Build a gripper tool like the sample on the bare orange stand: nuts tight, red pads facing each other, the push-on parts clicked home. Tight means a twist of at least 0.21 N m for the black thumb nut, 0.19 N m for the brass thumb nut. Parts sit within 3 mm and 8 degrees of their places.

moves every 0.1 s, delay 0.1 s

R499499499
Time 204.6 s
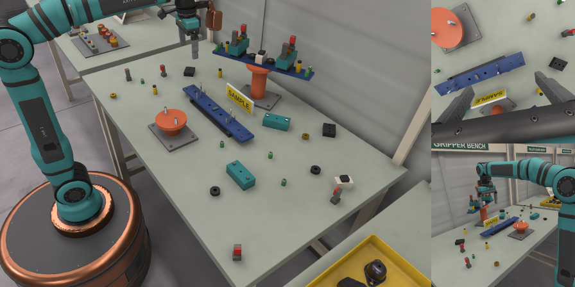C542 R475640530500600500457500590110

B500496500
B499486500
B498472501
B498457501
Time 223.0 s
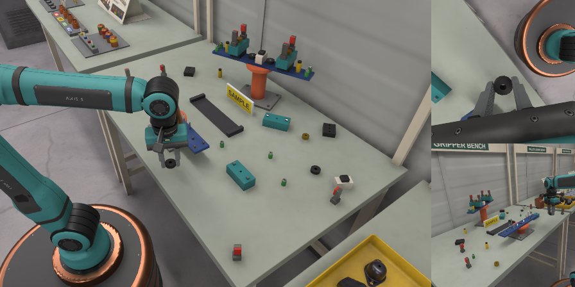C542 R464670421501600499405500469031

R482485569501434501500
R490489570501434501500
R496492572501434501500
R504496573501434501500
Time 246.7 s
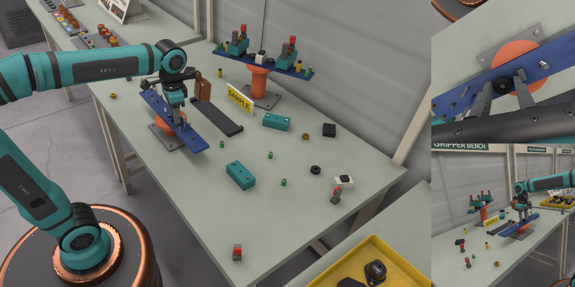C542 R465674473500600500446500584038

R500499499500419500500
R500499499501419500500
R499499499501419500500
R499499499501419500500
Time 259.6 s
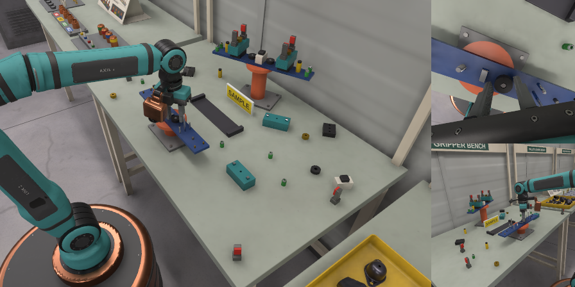C542 R465674472500600500594500465038

R515480500501492500500
R531481500500484500516
R551485500500474500500
R565490499500467500500
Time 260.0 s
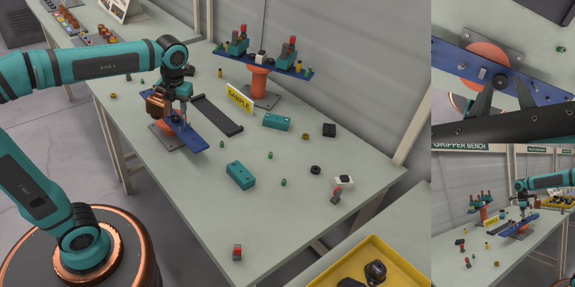C542 R468669472500600500595500470048

R574493496500462500500
R578495493500460500500
R579497490500458499500
R580499487500458499500
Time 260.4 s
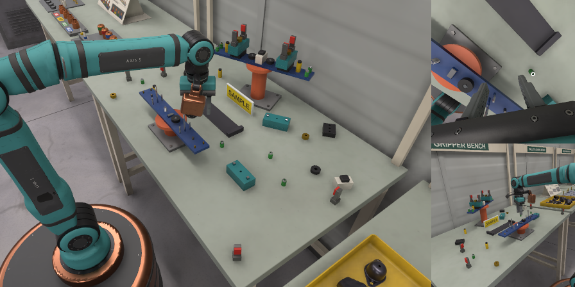C542 R491667472499600500599501510054

R579501484500457499500
R579502481500457499500
R578504478500457499500
R577504475500457499500
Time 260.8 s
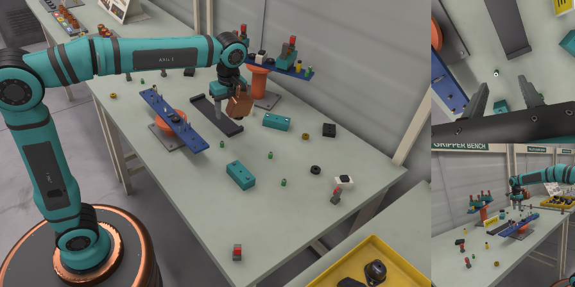C542 R512667468499600500588501547054

R575506472500457499500
R574507469500456499500
R573509466500457499500
R571511463500457499500
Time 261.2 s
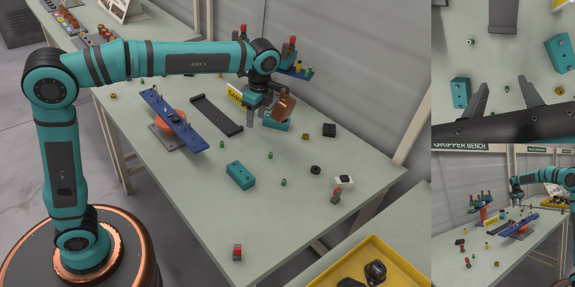C542 R534669461499600500559500581054

R570513460500458499500
R568515458500458499500
R565519457500459499500
R562523456500460499500
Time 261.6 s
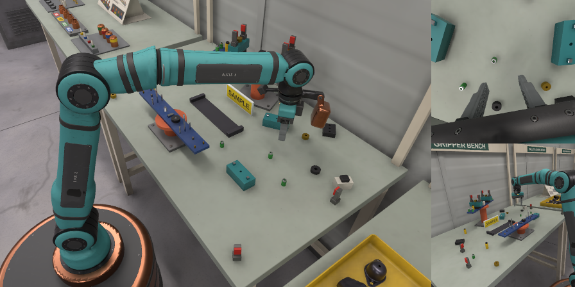C542 R558673448499600500514500599054

R556529457500463499500
R549534460500467499500
R536535470500476499500
R522531480500485499500
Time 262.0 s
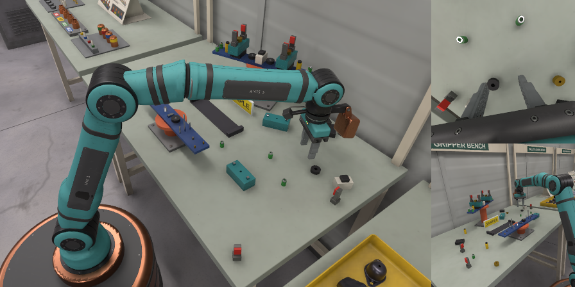C542 R574681437499600500480499598054

R511521490
hold
R501504499499499500500
hold
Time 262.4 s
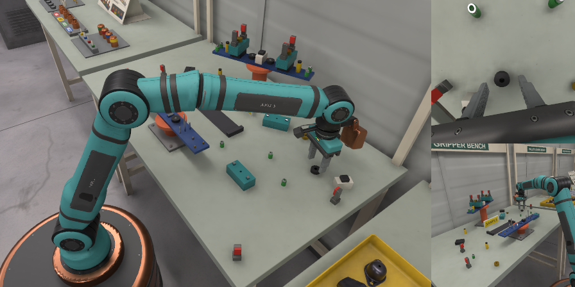C542 R580689432500600501467499594054

hold
hold
R498498500
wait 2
R498497501
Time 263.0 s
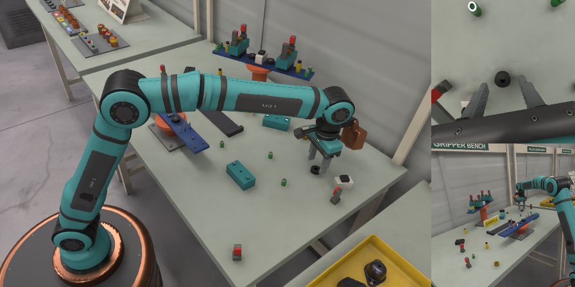C542 R580689432500600500467500594054

hold
hold
R498504500
R499510499
R499516499
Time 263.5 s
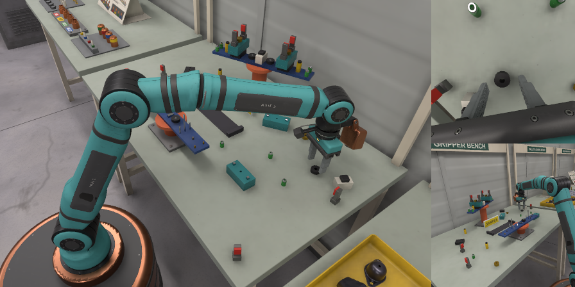C542 R580689432500600500467500594054

R499517499
R499514500
hold
R499504500
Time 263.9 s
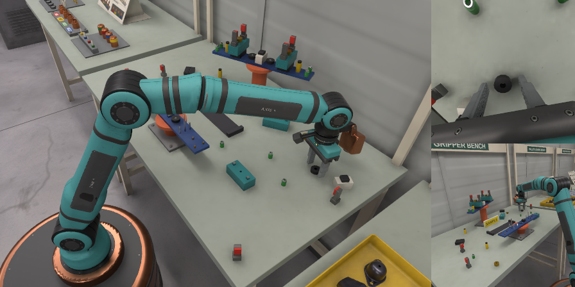C542 R580694432499600500467500594054

hold
hold
R499498500500500500460
R499498500500500500460
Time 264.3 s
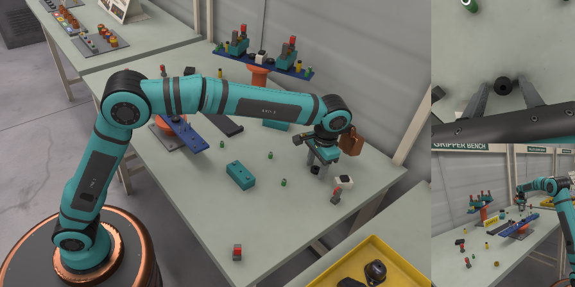C542 R580695432500600500467500594052

R499498500500500500460
hold
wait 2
R498490501
R496480502500498499500
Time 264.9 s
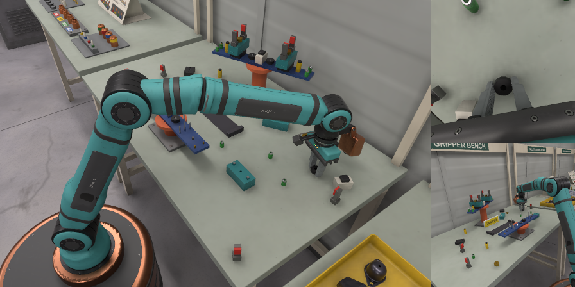C542 R580695432499600500467500594030

R486465507500490499500
R473454512500480499500
R457451519500468500500
R444453525500459500500
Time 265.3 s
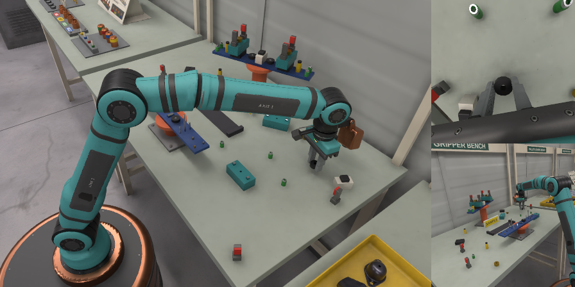C542 R576686433500600500457500590030

R436461529500452501500
R431467531500449501500
R428473532500446501500
R427478533501445501500
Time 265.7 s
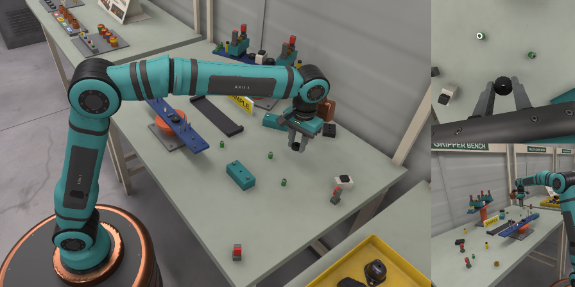C542 R558675442500600499420501560030

R425481534501444501500
R425484534501444501500
R424486534500444500500
R424488534500443500500
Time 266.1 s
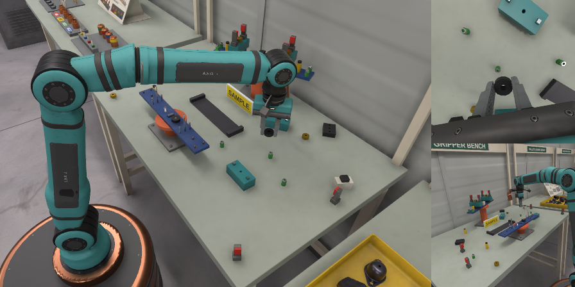C542 R539670450500600500401500514030

R424489534500443500500
R424491534500443501500
R424492534500443501500
R424494534500443501500
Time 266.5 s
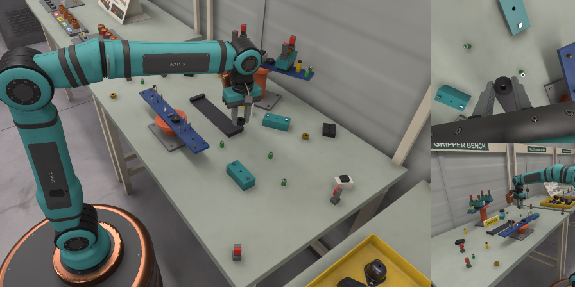C542 R514666461501600499413500450030

R424495534500443501500
R424496534500442501500
R424497534500442501500
R424498534500442501500
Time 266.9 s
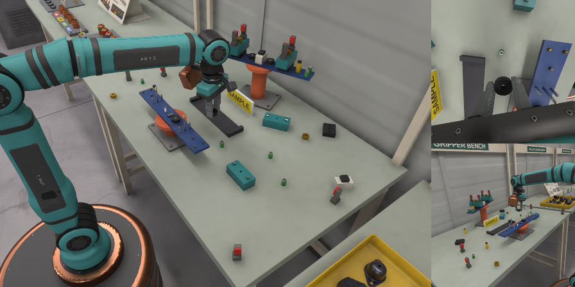C542 R492665471501600499456500410030

R423500534500443501500
R424502533501443501500
R428504531501446501500
R436507528501451501500
